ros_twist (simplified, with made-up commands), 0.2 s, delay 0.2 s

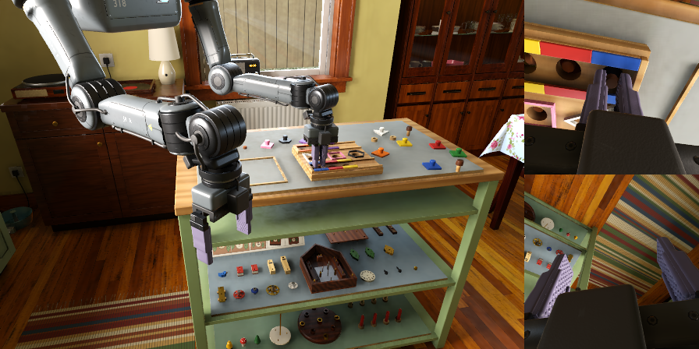R 596 -276 146, 0 0 -100, 0 -100 0, 94. L 491 276 61, 0 0 -100, -68 -74 0, 14. Base. Camera 962 -650 542, -54 71 -45, 80 60 -1

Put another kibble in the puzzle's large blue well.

right_twist: {linear: {x: 0.000, y: 0.000, z: 0.000}, angular: {x: 0.00, y: 0.00, z: 0.00}}
right_gripper: {position: 0.094}
left_twist: {linear: {x: -0.001, y: -0.003, z: -0.008}, angular: {x: 0.00, y: 0.00, z: 0.00}}
left_gripper: {position: 0.018}
cmd_vel: {linear: {x: 0.000, y: 0.000}, angular: {z: 0.00}}
